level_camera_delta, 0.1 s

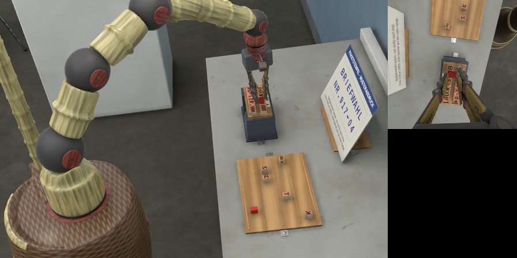R 68 1216 1585, 0 100 -1, -98 0 -20, 21. Camera 1385, -8 64 76, 99 13 0

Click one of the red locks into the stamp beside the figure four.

R484497563501507500491
